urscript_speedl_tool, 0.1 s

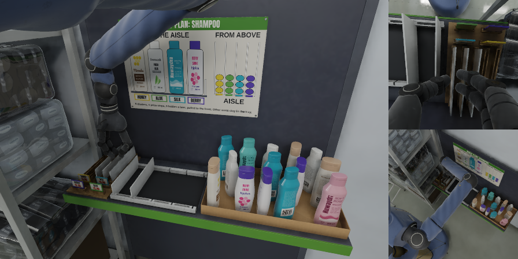R -318 493 796, -1 100 -1, -97 -1 24, 10, tips 0 -17 177, 15 15 178, -15 16 178. Base. Camera 605, -1 45 90, 100 2 0

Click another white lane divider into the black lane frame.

speedl(in_tool([-0.061, 0.199, 0.015, 0.00, 0.00, 0.00]), a=5)
rq_move(239)
set_thumb([0.000, 0.000, 0.000])
set_index([0.000, 0.000, 0.000])
set_middle([0.000, 0.000, 0.000])
set_base([0.000, 0.000, 0.00])
